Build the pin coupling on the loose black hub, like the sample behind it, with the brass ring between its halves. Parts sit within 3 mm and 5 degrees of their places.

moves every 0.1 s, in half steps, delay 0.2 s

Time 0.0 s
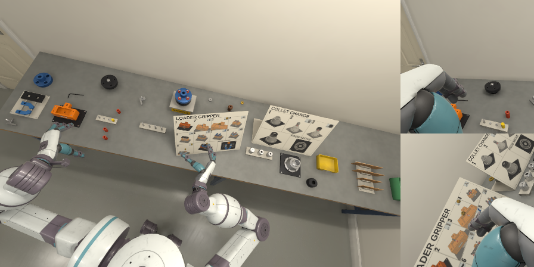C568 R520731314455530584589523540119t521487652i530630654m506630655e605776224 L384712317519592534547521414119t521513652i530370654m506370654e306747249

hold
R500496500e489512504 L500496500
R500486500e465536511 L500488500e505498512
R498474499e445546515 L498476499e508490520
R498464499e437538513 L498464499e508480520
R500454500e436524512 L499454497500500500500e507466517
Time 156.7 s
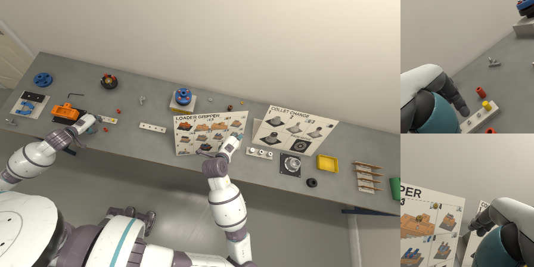C568 R561736325523594526563466570119t521486652i530630654m506630655e567728187 L377776361509596526468527409021t521471654i523414655m509446592e274763257

L517540498
L507536498e505508487
L502528499
L500522498
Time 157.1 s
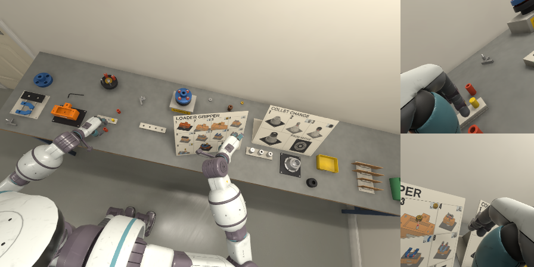C568 R562736325523594526563466570119t521486652i530630654m506630655e567728187 L381784361509596526469527409021t521471654i523414655m509446592e279768255

hold
L500504500
hold
hold
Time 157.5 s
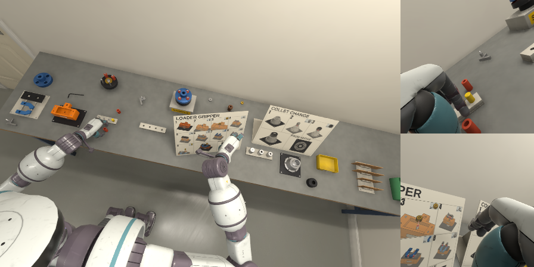C568 R562736325523594526563466570119t521486652i530630654m506630655e567729187 L381788361509596526469527409021t521471654i523414655m509446592e279769253

Lt500495500i500504500
Lt500493500i500505500
Li500506500
Lt500495500i501506500
Lt500495500i501506500
Lt500495500i501506500
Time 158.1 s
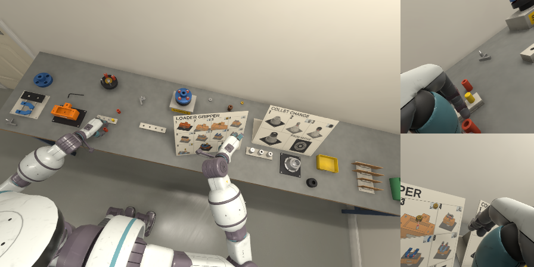C568 R562736325523594526563466570119t521486652i530630654m506630655e567729187 L381788361509596526469527409013t521465654i523418655m509446592e279769253

Lt500495500i501506500
Lt500497499i500503499
Lt501494498i501506498m500500498
Lt501490496i501510496m500501496
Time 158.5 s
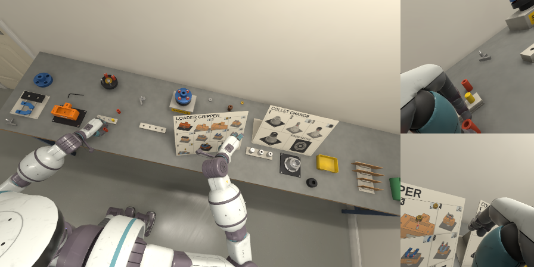C568 R562736325523594526563466570119t521486652i530630654m506630655e567729187 L381787361509596526469527409006t521461654i524424656m509446592e279769253

Lt501489497
Lt501489497i502510497m500500496
Lm500500496
Lm500500496
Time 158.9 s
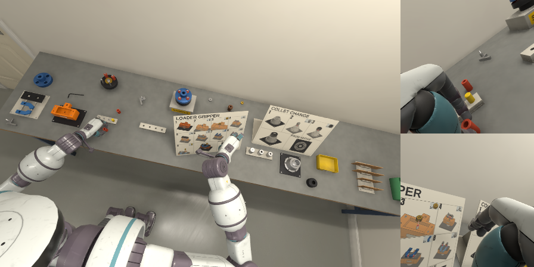C568 R562736325523594526563466570119t521486652i530630654m506630655e567729187 L381788361509596526469527409004t522460653i524426655m509446590e279769253

Li501510497m500500496
L500494500
L500486500m500500496
L500472500
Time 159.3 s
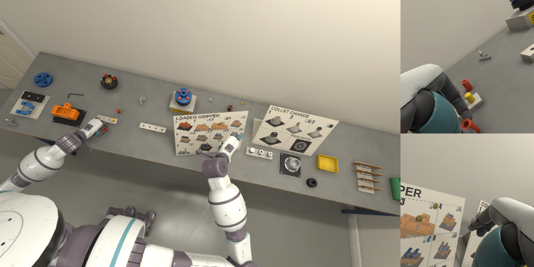C568 R562736325523594526563466570119t521486652i530630654m506630655e567729187 L381788361509596526469527409004t521460653i525425655m509446584e279769253

L500456500
L499440504m500499498
L498426508
L495418528500494502500
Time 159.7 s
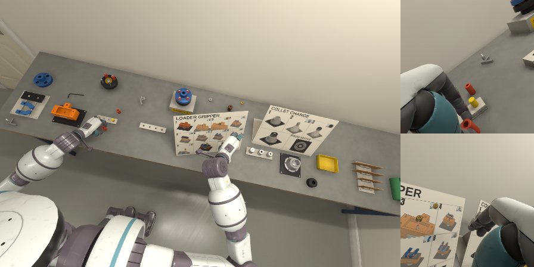C568 R562736325523594526563466570119t521486652i530630654m506630655e567729187 L381782361509596526469528409004t521460653i524425654m509446580e279768255

L490422557500488502500
L486438583500486500500
L482452599500486500500e530488579
L480464604500484500500
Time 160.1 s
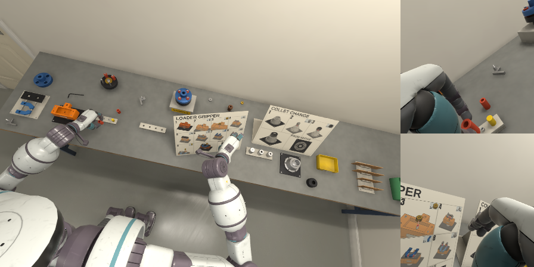C568 R561736325523594526563466570119t521486652i530630654m506630655e567728187 L380766366508596526472528408005t521460653i524426654m509445579e281766267

L480470606500484502500
L480480606500484502500
L483482611500486500500
L483492611500484500500
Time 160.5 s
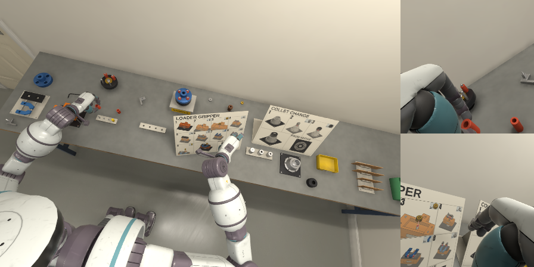C568 R562736325523594526563466570119t521486652i530630654m506630655e567728187 L377759385505596526481527406005t521460653i524426654m509445579e288764283

L485498612500484502500
L485504612498484501500
L485506612498484501500e546480563
L482512605496486501500
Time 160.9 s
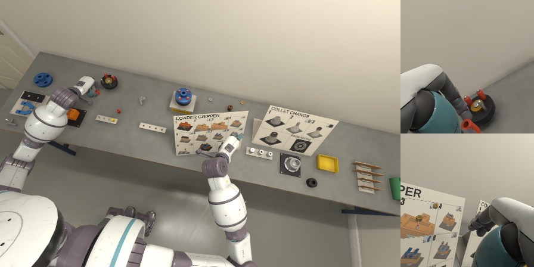C568 R562736325523594526563466570119t521486652i530630654m506630655e567728187 L372756411502597525492525403005t521460653i524426654m509445579e298762297

L482514597495486503500
L486518581494488501500
L490526564496490501500
L494530542498492501500
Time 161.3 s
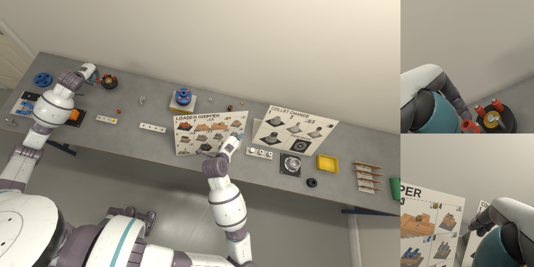C568 R562736325523594526563466570119t521486652i530630654m506630655e567728187 L369758432498598520502520402005t521460653i524426654m509445579e308757311

L495528519
L499520506502498500500
hold
hold
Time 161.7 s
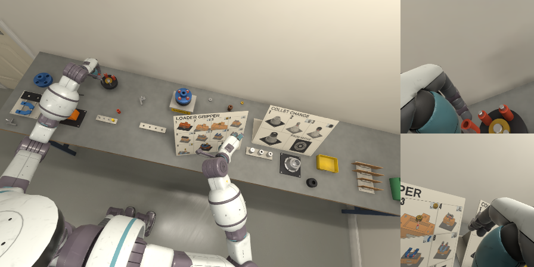C568 R562736325523594526563466570119t521486652i530630654m506630655e567728187 L367762442497599516508517402005t521460653i524426654m509445579e314755316

L500500500
hold
hold
hold
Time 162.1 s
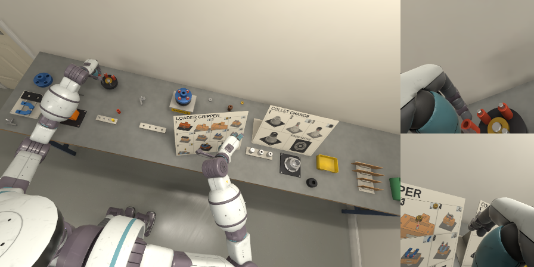C568 R562736325523594526563466570119t521486652i530630654m506630655e567728187 L367764442497599517508517402005t521460653i524426654m509445579e314756315

L500502500498498501500
L500506500497498503500
L500506500497498503500
L500506500
L500504500t502489497m500499500
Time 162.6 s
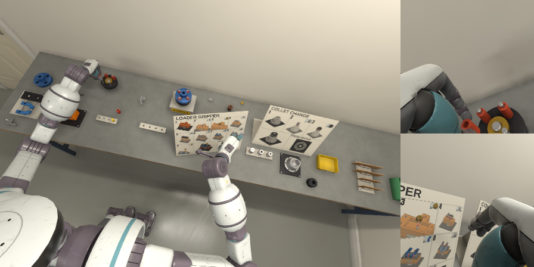C568 R562736325523594526563466570119t521486652i530630654m506630655e567728187 L367765442496599516509516402005t521460653i524426654m509445579e315756316

L500506500
hold
L500504500
L500504500
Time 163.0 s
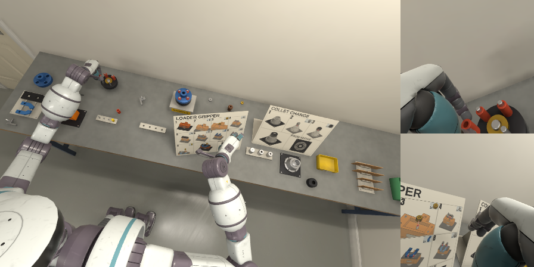C568 R562736325523594526563466570119t521486652i530630654m506630655e567729187 L367766442495599515509516402005t522460653i524425654m509445579e315756316

L500504500
L500504500
L500506500
L500508500
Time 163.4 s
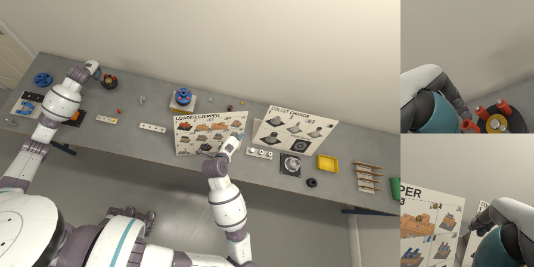C568 R562736325523594526563466570119t521486652i530630654m506630655e567729187 L367766442495599515509516402005t522460653i524425654m509444579e315756315

L500508500
L500510500
L500510500
L500512500
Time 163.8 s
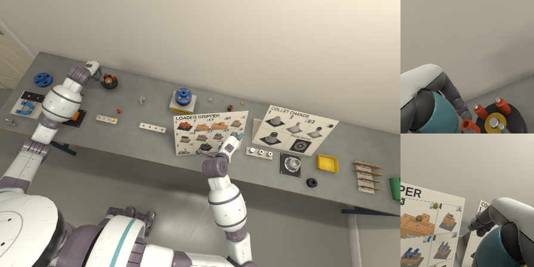C568 R562736325523594526563466570119t521486652i530630654m506630655e567729187 L367768442495599515509516402005t522460653i524425654m509444579e315757315

L500512500
L500512500
L500512500
L500512500
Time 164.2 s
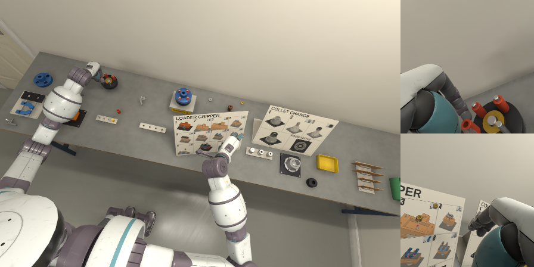C568 R562736325523594526563466570119t521486652i530630654m506630655e567729187 L367770442495599515509515402005t522460653i524425655m509444579e315757314

L500512500
L500512502
L500512500
L500512500
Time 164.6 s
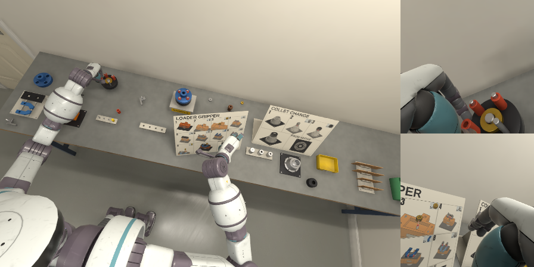C568 R562736325523594526563466570119t521486652i530630654m506630655e567729187 L367772442495599515509515402005t522460653i524425655m509444579e315758314

L500510500
L500512502
L500512502
L500510500
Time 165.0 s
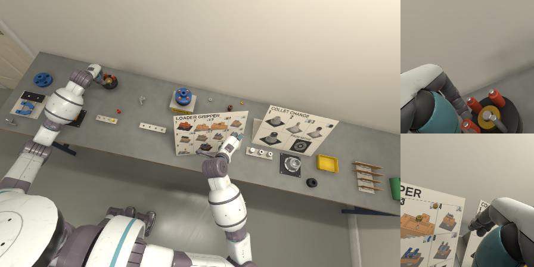C568 R562736325523594526563466570119t521486652i530630654m506630655e567729187 L367775442495599515509515402005t522460653i524425655m509444579e315759313

L500508500
L500506500
L500508500
L500500500
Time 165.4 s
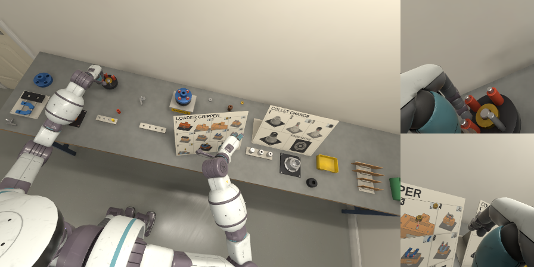C568 R562736325523594526563466570119t521486652i530630654m506630655e567728187 L367776442495599515509516402005t522460653i524425655m509444579e316760312

hold
hold
hold
hold
